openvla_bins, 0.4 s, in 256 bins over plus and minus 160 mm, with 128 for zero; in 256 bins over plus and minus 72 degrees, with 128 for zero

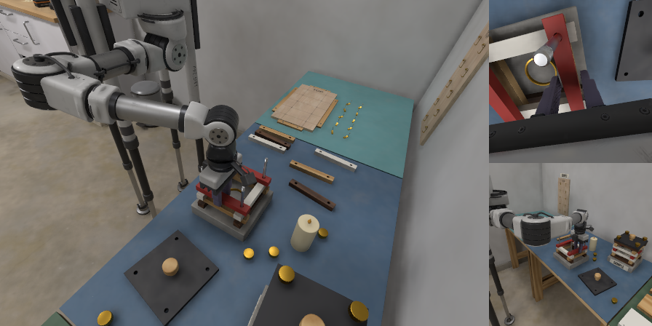R -59 88 635, -6 73 69, -51 57 -64, 31. Base. Camera 613, 6 -72 -69

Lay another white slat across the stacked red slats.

128 124 125 128 128 128 83 128 128 128
